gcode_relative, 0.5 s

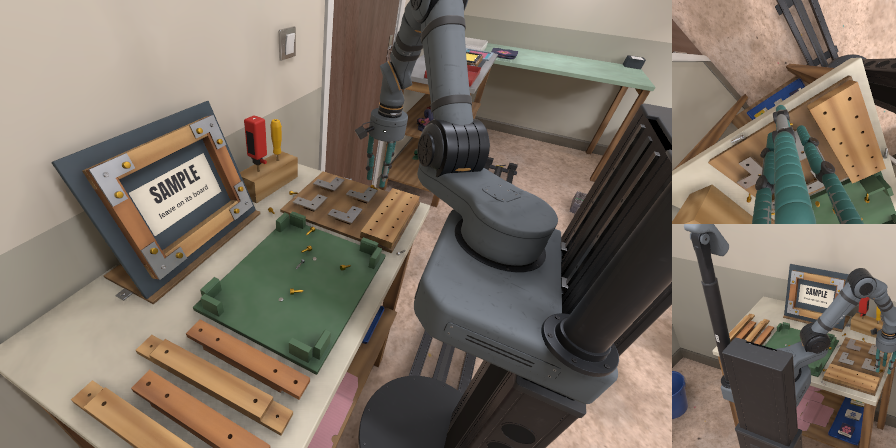R 398 -341 38, 0 0 -100, -98 -18 0, 43. Base. Camera 126 565 582, 32 -72 -62, -89 -45 7

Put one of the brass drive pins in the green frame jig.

G91 G1 X0.1 Y1.1 Z-21.4
